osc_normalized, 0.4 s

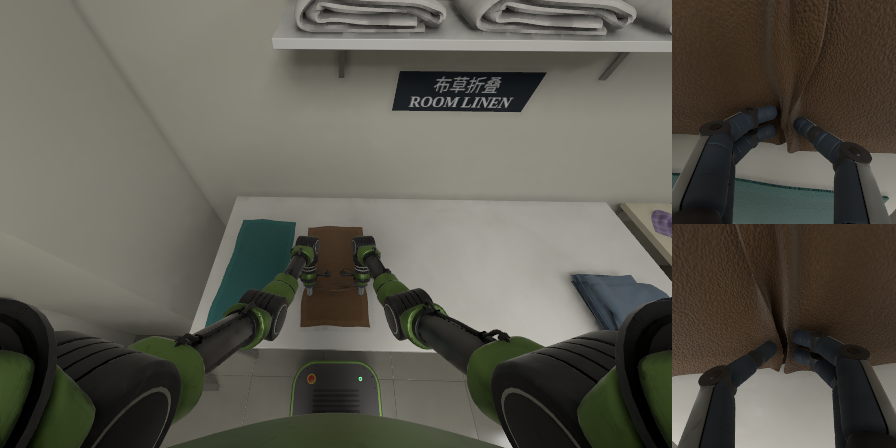R 470 -100 817, 1 0 -100, 100 0 1, 16, tips 0 -16 144, 12 17 145, -12 16 145. L 468 105 817, 0 0 -100, -100 1 0, 18, tips 0 19 144, 12 -16 145, -12 -16 145. Base. Head 0 55. Camera 104 0 1803, 57 0 -82, 0 -100 0

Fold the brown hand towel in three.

[-0.001, -0.003, 0.007, 0.000, 0.000, 0.000, 0.17, 0.000, -0.061, -0.001, 0.000, 0.055, 0.002, 0.000, 0.051, -0.001, -0.001, 0.001, 0.004, 0.000, 0.000, 0.000, 0.19, 0.000, 0.051, 0.003, 0.000, -0.057, -0.002, 0.000, -0.059, 0.003, 0.000, 0.000, 0.000, 0.000, 0.000]
